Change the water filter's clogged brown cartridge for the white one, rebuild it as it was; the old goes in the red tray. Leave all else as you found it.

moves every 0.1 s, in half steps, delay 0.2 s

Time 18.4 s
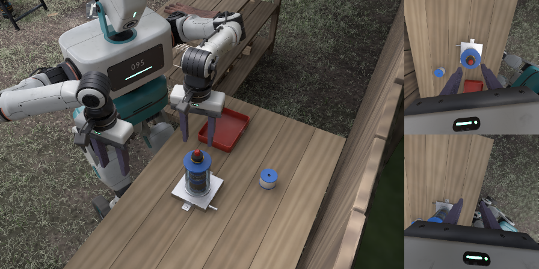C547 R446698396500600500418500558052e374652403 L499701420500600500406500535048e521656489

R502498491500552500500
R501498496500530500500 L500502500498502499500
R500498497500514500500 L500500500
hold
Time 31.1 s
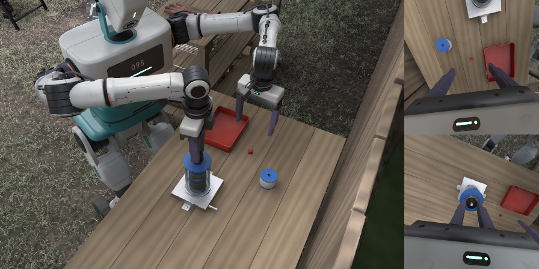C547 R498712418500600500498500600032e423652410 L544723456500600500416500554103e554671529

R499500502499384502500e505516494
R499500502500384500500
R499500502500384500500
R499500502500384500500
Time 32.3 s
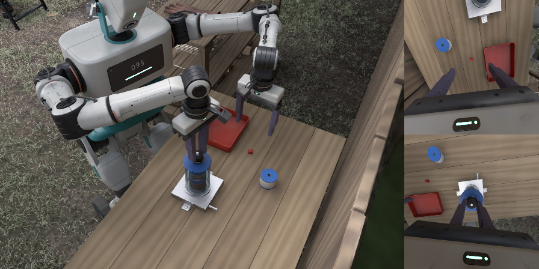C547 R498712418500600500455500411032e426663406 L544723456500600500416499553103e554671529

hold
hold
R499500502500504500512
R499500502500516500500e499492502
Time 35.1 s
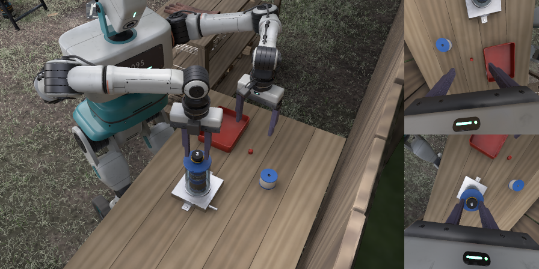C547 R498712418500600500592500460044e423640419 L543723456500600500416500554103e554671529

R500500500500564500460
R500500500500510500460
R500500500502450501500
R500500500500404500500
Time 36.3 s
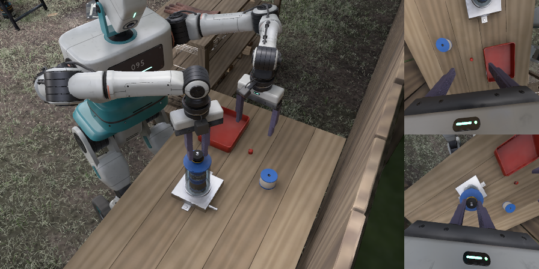C547 R498712418501600500577500564032e423647414 L544723456500600500416499553103e554671529

R499500502499384502500
R499500502500384503500
R497500500499384502500e503514492
R497500500500384500500
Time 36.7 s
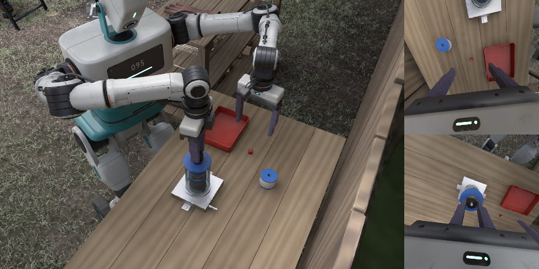C547 R498712418500600500510500600032e424652410 L544723456500600500416500553103e554671529

R497500500500384500500
R499500502500382500500
R499500502500384500500
R498500499500384500500e504512495
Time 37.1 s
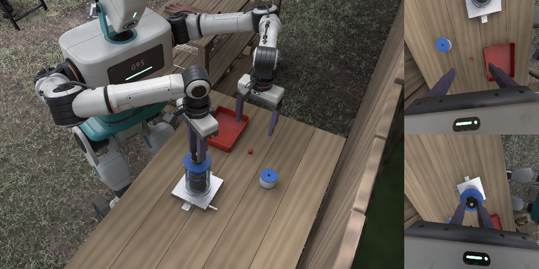C547 R498712418500600500428500570032e424656408 L544723456500600500416499553103e554671529

R498500499500384500500
R498500499500384500500
R500500500500384500500
R500500500500384500500
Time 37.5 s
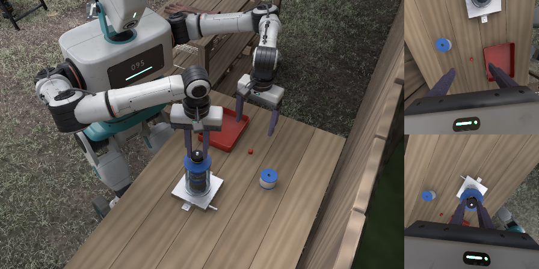C547 R498712418500600500403500476032e425660407 L544723456500600500416499553103e554671529

R500500500500384500500
R500500500500392500500
R500500500500434500500e500500500
R500500500500478500500
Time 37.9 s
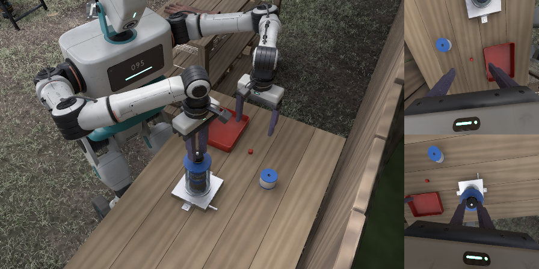C547 R498712418500600500447500415032e426664406 L544723456500600500416500553103e554671529

R500500500500496500500
hold
R500500500500500500512
R500500500500504500500
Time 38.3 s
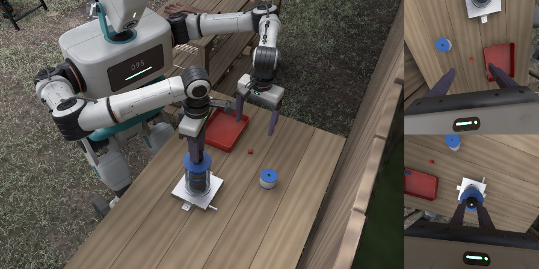C547 R498712418500600500465500406032e426663406 L543723456500600500416500553103e554671529

R500500500500516500500
R500500500500554500500
R500500500500594500500
R500500500500612500500
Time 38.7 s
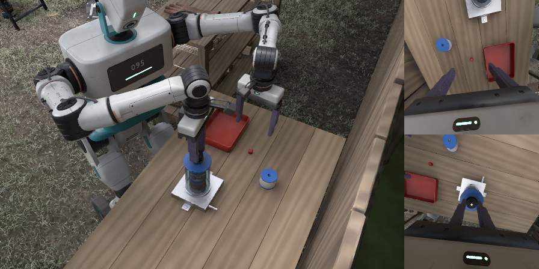C547 R498712418500600500447500415044e426662406 L543723456500600500416500553103e554671529

R500500500500616500500
R500500500500616500500
R500498500500616500500e495480506
R500500500500616500500
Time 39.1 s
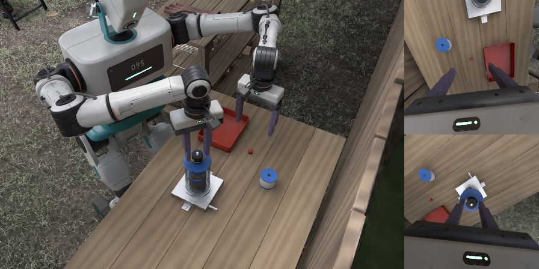C547 R498712418500600500400500498044e425660407 L543723456500600500416499553103e554671529

R499500502500616500500
R499500502500616500500
R500500500500616500500e493478510
R500500500500614500500
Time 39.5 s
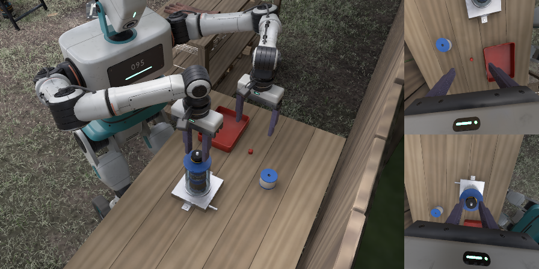C547 R498712418499600500428500569044e425656408 L543723456500600500416499553103e554671529

R500500500498614499500
R500500500498616499500
R500500500500616500500
R500500500500616500500
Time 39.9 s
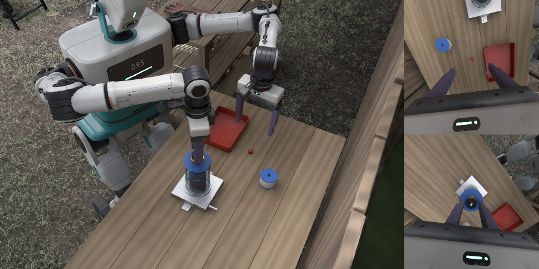C547 R498712418500600500508500600044e424651411 L543723456500600500416499553103e554671529

R501498498500616500500e495474516
R500500500498616499500
R500500500498616499500
R500500500500614500500
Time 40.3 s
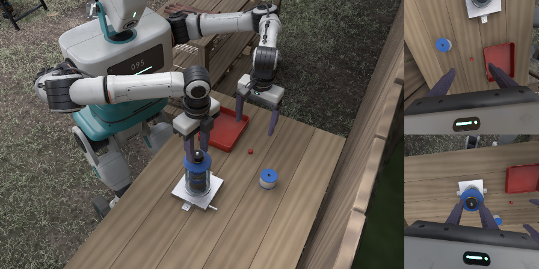C547 R498712418500600500583500556044e423646414 L543723456500600500416500553103e554671529

R500500500500614500500
R500500500500616500500e499476524
R500500500500616500500
R500498500500616500500
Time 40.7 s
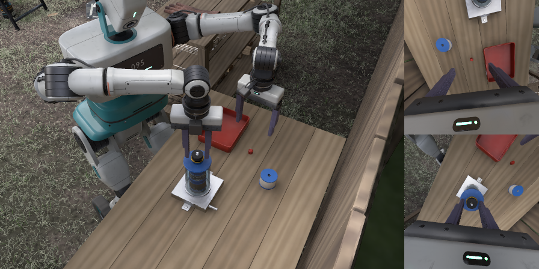C547 R498712418500600500596500471044e423642418 L543723456500600500415499553103e554671529

R500500500500606500460
R500500500500564500460
R500500500500510500460
R500500500500450500500
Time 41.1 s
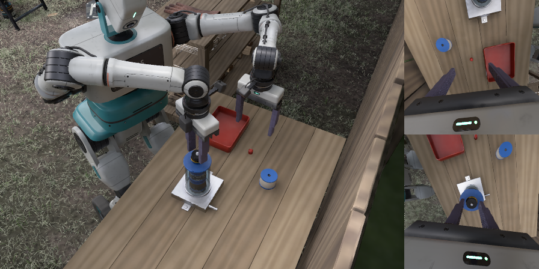C547 R498712418500600500552500415044e423638423 L543723456500600500416500553103e554671529

R500500500500406500500
R499500502500388500467
R499500502500384500500e498518479
R499500502502384501500
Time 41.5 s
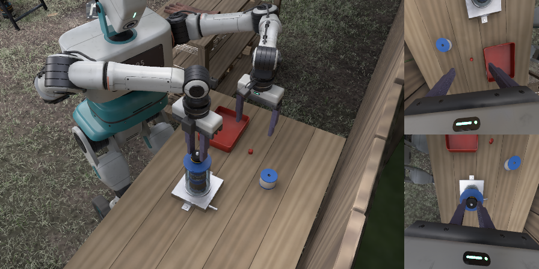C547 R498712418500600500591500459033e423641419 L544723456500600500416500554103e554671529

R499500502500384500500
R499500502500384500500
R499500502502384501500
R499500502502384501500
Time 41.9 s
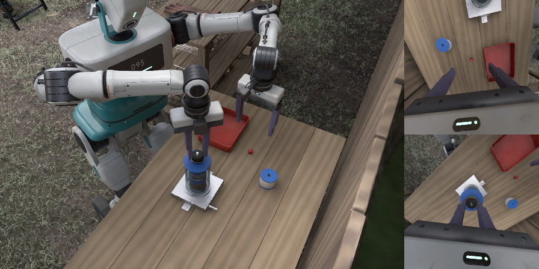C547 R498712418500600500584500555033e423646414 L544723456500600500416499553103e554671529

R499500502502384501500e503518490
R499500502499384502500
R499500502499384502500
R499500502500382500500
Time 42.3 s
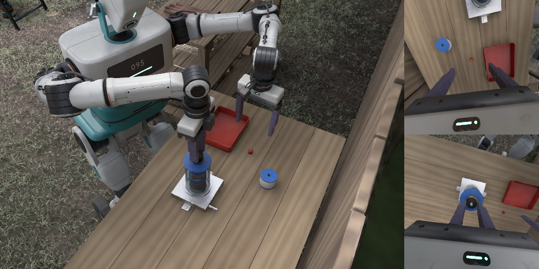C547 R498712418500600500521500598033e423651411 L544723456500600500415499553103e554671529

R499500502500382500500
R499498502499384502500
R499498502499384502500e505512496
R499498502500384500500
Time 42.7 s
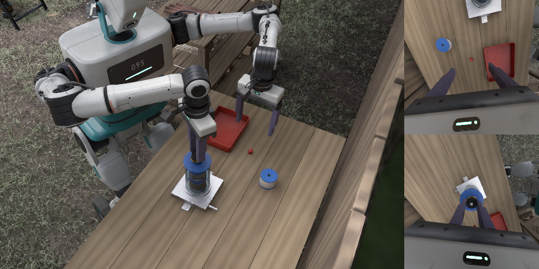C547 R498712418500600500436500577033e424656408 L544723456500600500416499553103e554671529

R499496502500384500500
R499496502500384500500
R500494500500384500500
R500494500500384500500e504508498
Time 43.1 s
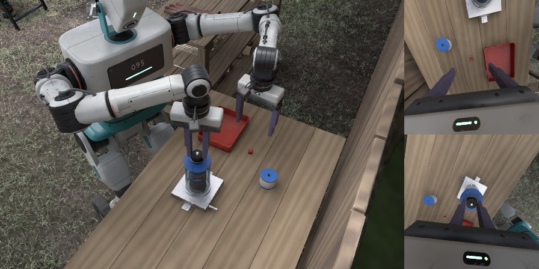C547 R498712418500600500400500498033e425659407 L544723456500600500416499553103e554671529

R500494500500384500500
R500492500500384500500
R500492500500392500500
R500492500500434500500
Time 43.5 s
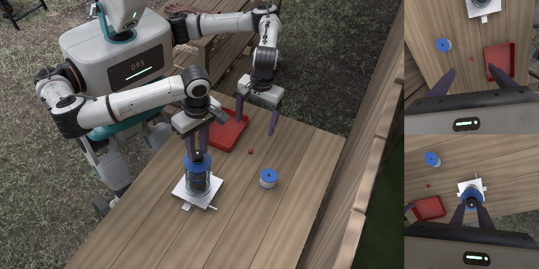C547 R498712418500600500439500421033e426662406 L544723456500600500416499553103e554671529

R500492500500478500500
hold
hold
R500500500
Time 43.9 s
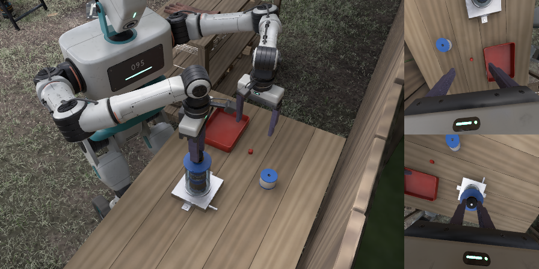C547 R498711418500600500465500406033e426664406 L544723456500600500416500553103e554671529

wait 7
R500500500500500500512
R500496500500504500500
R499492502500514500500
R499492502500554500500
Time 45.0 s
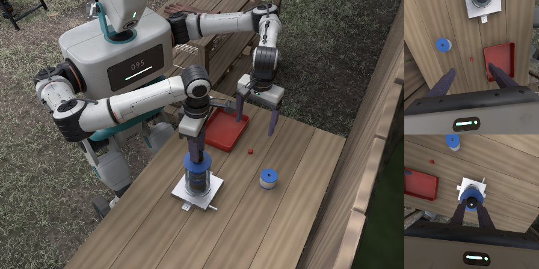C547 R498711418500600500464500407033e426664406 L544723456500600500416499553103e554671529

R499492502500596500500
R500500500500612500500
R501502498500614500500
R500502500500616500500
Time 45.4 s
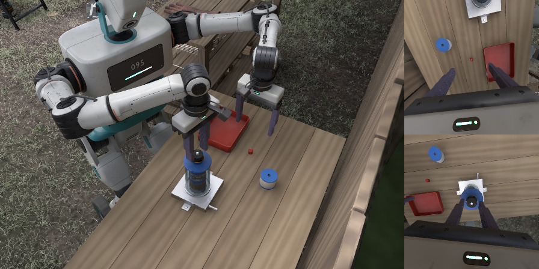C547 R498710418500600500416500445045e426662406 L543723456500600500416500553103e554671529

R499500502500616500500e495480506
R500500500500616500500
R500500500500616500500
R500502500500616500500
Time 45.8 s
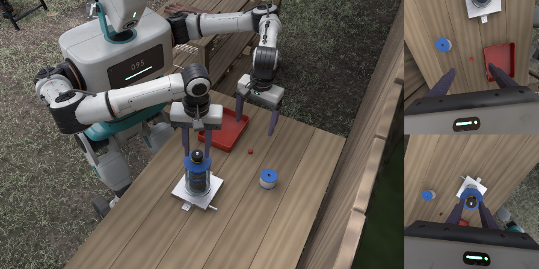C547 R498711418500600500405500531045e425658408 L543723456500600500416500553103e554671529

R500502500500616500500
R500500500500616500500e493478510
R500500500498614499500
R500500500498614499500
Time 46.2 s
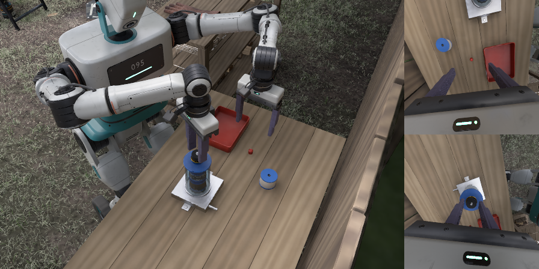C547 R498711418499600500465500594045e424654409 L543723456500600500416499553103e554671529

R500500500501616498500
R500500500500616500500
R500500500500616500500e496476515
R500500500500616500500
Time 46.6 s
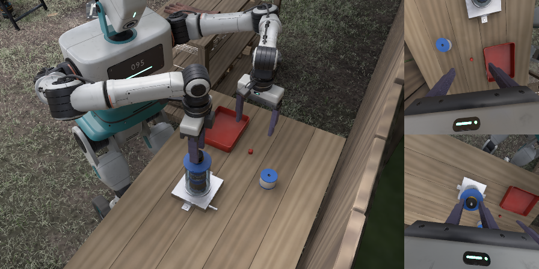C547 R498711418500600500560500580045e424650411 L543723456500600500416499553103e554671529

R500500500500616500500
R500502500500616500500
R500500500498614499500
R500500500500614500500
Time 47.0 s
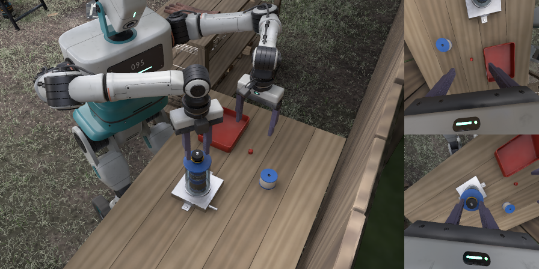C547 R498711418500600500599500514045e423645415 L544723456500600500416499553103e554671529

R500500500500616500500e502474527
R500500500500616500500
R500500500500606500460
R500500500500564500460
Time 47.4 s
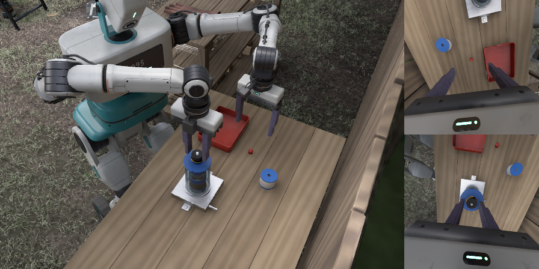C547 R498711418500600500574500432045e423640420 L544723456500600500415499553103e554671529

R500500500500510500460
R500500500500450500464
R499500502500404500500
R499500502500386500500
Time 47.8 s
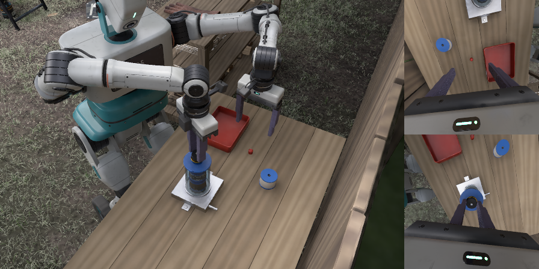C547 R498711418500600500565500424032e423640420 L544723456500600500416500553103e554671529

R499500502502384501500
R499500502502384501500
R499500502500384500500e502518484
R499500502500384500500
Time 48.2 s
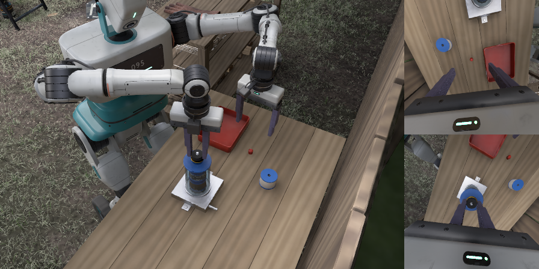C547 R498711418500600500599500514032e423645415 L544723456500600500416500554103e554671529

R499500502499384502500
R499500502499384502500
R499500502500384503500
R499500502500384503500e503516492
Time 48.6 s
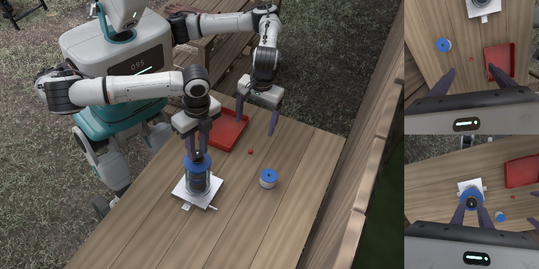C547 R498711418501600500561500579032e423650412 L543723456500600500416499553103e554671529

R499500502500384500500
R499500502500382500500
R499500502500382500500
R499500502500384500500
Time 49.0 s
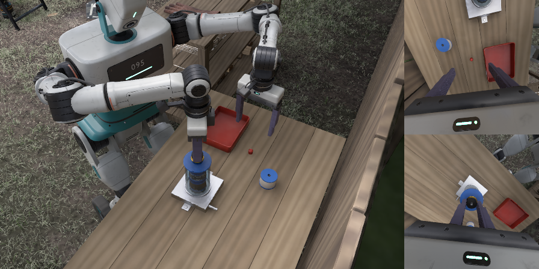C547 R498711418500600500475500597032e424654409 L544723456500600500416499553103e554671529

R499498502500384500500
R499498502500384500500
R499496502500384500500e502510497
R499496502500384500500
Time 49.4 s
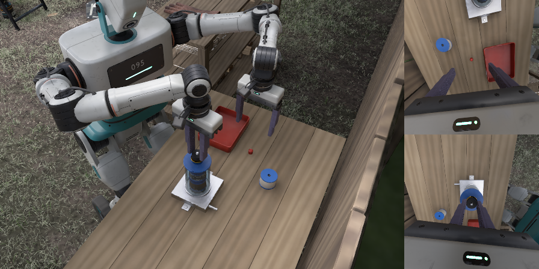C547 R498711418500600500409500542032e425659407 L544723456500600500416499553103e554671529

R499496502500384500500
R499494502500384500500
R499494502500384500500
R500496500500384500500
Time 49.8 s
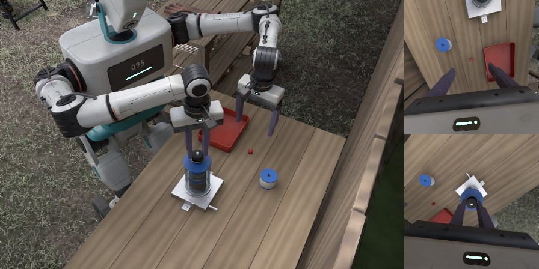C547 R498710418500600500416500445032e426662406 L544723456500600500416499553103e554671529

R500500500499392502500e503506500
R500500500499434502500
R500500500500478500500
R500500500
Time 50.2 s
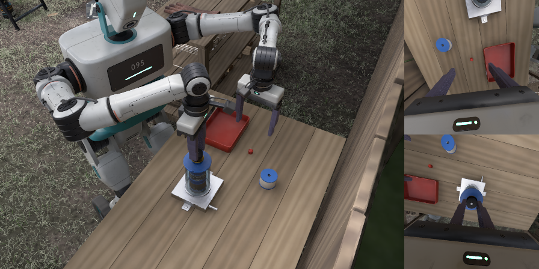C547 R498710418500600499463499407032e427663406 L543723456500600500416500553103e554671529

hold
R500498500500500500500 L498500499
R500496500 L494500495496500502500
R500492500 L484502488492500504500
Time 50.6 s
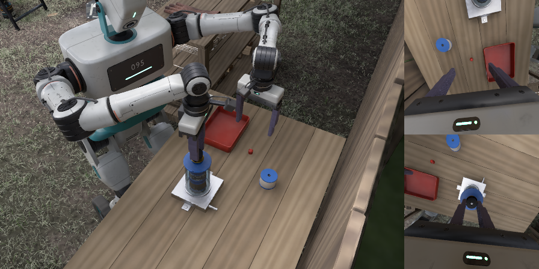C547 R498710418500600500465500406032e427663406 L543723456500600500416500553103e554671529

R500482500 L469504474487500508500
R498472499e500476510 L454504461480502513500
R491472496e488468509 L440504453474504518500
R479482492500502500500e477480498 L435504447470504520500
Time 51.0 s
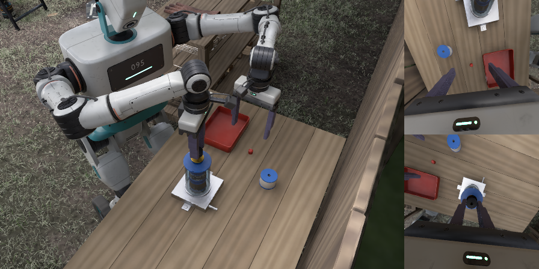C547 R498705418500600500465500406032e427660407 L535724449492599488416500554103e555673529

R460502483e461498478 L432502444470502520500
R442522474502504501500 L432502444470502520500
R428538469502504501500 L432502444470504520500
R422546467500504500500 L433502445470504520500e505530504
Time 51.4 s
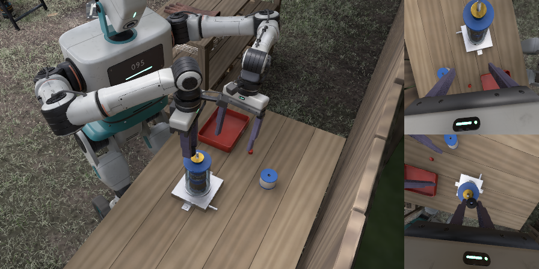C547 R489706414500600500463500407032e418659403 L522725439479593469417500556103e556678530

R419550465500506500500 L433502445470504520500e503528500
R418550466502506501500 L435504447472504521500
R418552466500506503500 L439512447477502518500
R421552466 L447520451480502513500
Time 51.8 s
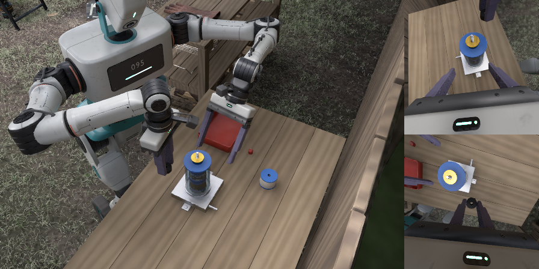C547 R471717407501600500460500409032e399666395 L507725426464579450419500559103e557686529

R432558471502504501500 L458526459487502508500
R445568477502504501500e441530496 L471528468494500505500
R465580484 L484520481
R483588492 L495510494
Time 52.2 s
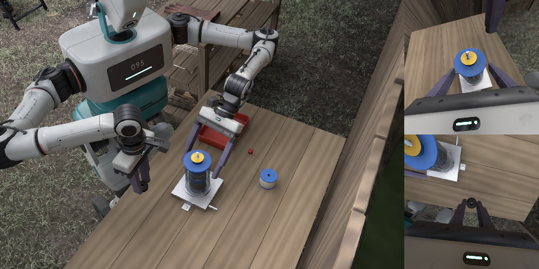C547 R456731400500600500457500410032e382674393 L497731417458571443420500559103e556692524

R494586498
R498576499498500499500 L500502500
R500558500
R500538500
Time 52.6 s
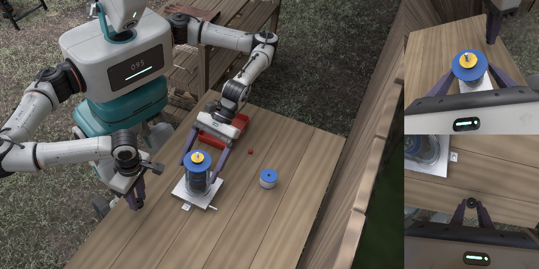C547 R454750399500600500456500410032e379682392 L496732416458571443419500559103e555693523

R501520498
R500508500
hold
R500506500500500500520 L501500498500500500468
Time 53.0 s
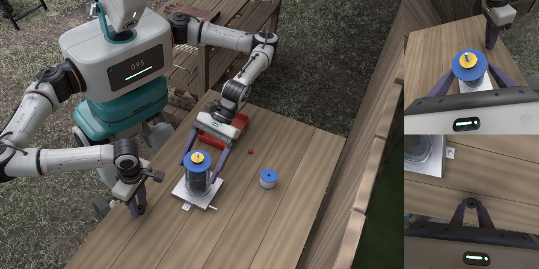C547 R454755399500600500456500410032e379684392 L496732416458571443419500559103e555693523

hold
hold
hold
hold
hold
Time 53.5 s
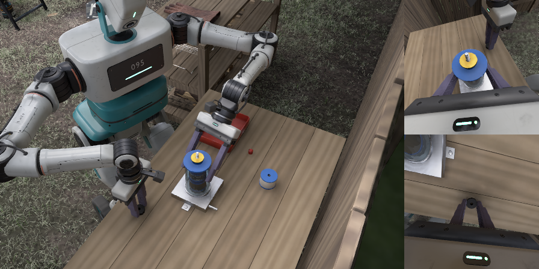C547 R454756399500600500456500410052e379685392 L496732416458571443419500559075e555693523

hold
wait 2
L500496500
L500492500
L498484499
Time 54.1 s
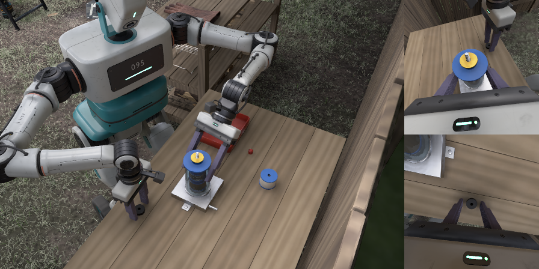C547 R454755399500600500456500410052e379685392 L497732416458571443419500559075e555693523

L498476499
L500468500
Re500502500 L502462501e500476497
L500460500
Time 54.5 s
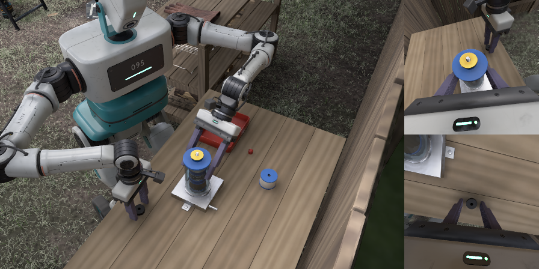C547 R454755399500600500456500410052e379685392 L496727416458571443419500559075e555691522

L500458500
R500500500 L500456500
L500452500
L500452500
